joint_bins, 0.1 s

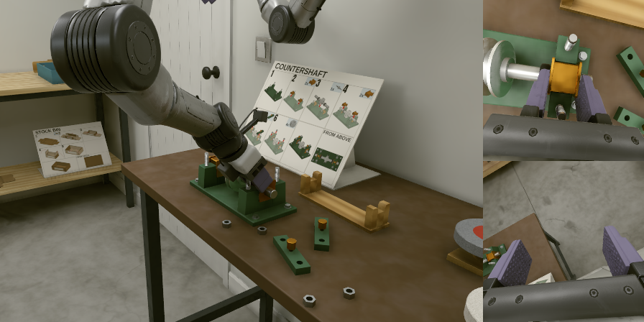R joints 35 1 8 94 48 -108 127, 593 -162 454, 25 72 -64, 94 -34 -1, 94. L joints -32 32 -49 109 28 -36 125, 26 60 81, 0 -63 -78, -100 0 0, 36. Torso joints 753. Base. Camera -651 594 437, 76 -55 -34, -58 -81 2

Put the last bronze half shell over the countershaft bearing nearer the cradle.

128 128 128 128 128 128 128 255 128 128 128 128 128 128 128 127 128 128 128 128
